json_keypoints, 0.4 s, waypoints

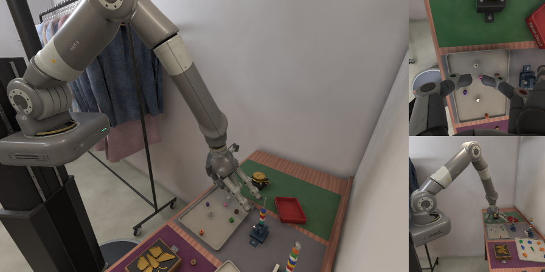R 634 33 942, 19 6 -98, 71 -70 9, 17, tips 0 -21 158, 30 124 157, 0 19 160, -30 124 157. Base. Camera 588 -534 1431, -6 90 -42, 100 6 0
{"arm": {"points": [611.1, 25.4, 1060.0, 620.6, 46.0, 940.7, 647.0, 19.9, 944.2], "thumb": [0.0, -21.4, 157.9], "index": [30.3, 124.4, 156.7], "middle": [0.0, 19.2, 160.4], "ring": [-30.3, 124.4, 157.1]}, "base": [0.0, 0.0, 0.000]}

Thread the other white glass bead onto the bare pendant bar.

{"arm": {"points": [626.0, 35.7, 1023.2, 635.8, 55.4, 903.8, 662.0, 29.1, 907.4], "thumb": [0.0, -20.9, 158.0], "index": [30.3, 123.6, 157.4], "middle": [0.0, 18.4, 160.4], "ring": [-30.3, 123.9, 157.4]}, "base": [-0.2, 0.0, 0.000]}
